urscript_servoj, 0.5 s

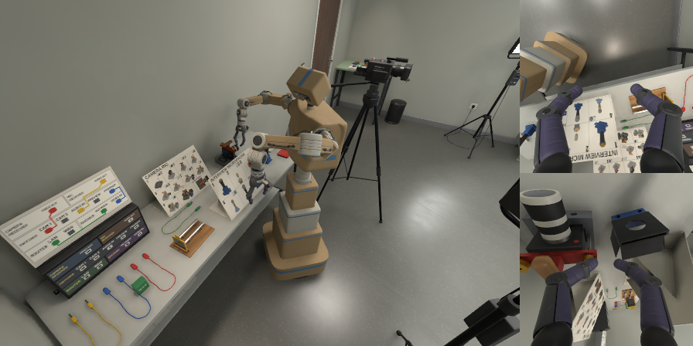R joints 59 67 -60 99 -72 2 -11, 397 -365 1029, 20 35 -91, -64 76 15, 23, tips 0 -21 145, 0 19 146. L joints 135 43 -133 93 -80 30 -15, 399 395 1197, 0 0 -100, 83 55 0, 73, tips 0 45 146, 0 -45 147. Torso joints 651. Base. Camera 558 1231 2033, -15 -76 -63, -98 20 0
servoj([1.0305, 1.1774, -1.0510, 1.7277, -1.2580, 0.0302, -0.1967]) # right
rq_move(208) # right
set_thumb([0.000, -0.021, 0.145]) # right
set_index([0.000, 0.019, 0.146]) # right
servoj([2.3537, 0.7449, -2.3174, 1.6209, -1.3876, 0.5320, -0.2699]) # left
rq_move(106) # left
set_thumb([0.000, 0.045, 0.146]) # left
set_index([0.000, -0.045, 0.147]) # left
set_torso([0.651])
set_base([0.000, 0.000, 0.0000])

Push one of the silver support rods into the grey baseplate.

servoj([1.4235, 0.5588, -1.6368, 1.2430, -1.3227, -0.0501, -0.0696]) # right
rq_move(199) # right
set_thumb([0.000, -0.022, 0.146]) # right
set_index([0.000, 0.023, 0.147]) # right
servoj([2.3599, 0.7508, -2.3155, 1.6300, -1.3902, 0.5309, -0.2667]) # left
set_base([0.000, 0.000, -0.0001])
